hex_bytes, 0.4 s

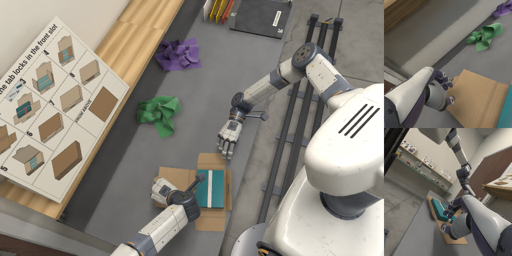R 49 1085 489, -23 77 -59, -35 -63 -69, 20, tips 15 29 124, 24 64 125, 6 64 125, -10 40 66, -21 39 60. L -188 1043 340, -10 98 18, 80 19 -57, 20, tips 15 -29 124, 24 -64 125, 6 -65 125, -10 -40 66, -21 -39 60. Base. Camera 1132, -8 86 50, 100 9 0

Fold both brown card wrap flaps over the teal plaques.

6B6784803919A9A5F9CB38008008008008008008008008008008008008008008007339B27C6A17875A8AC9E800800800800800800800800800800800800800800800800800800
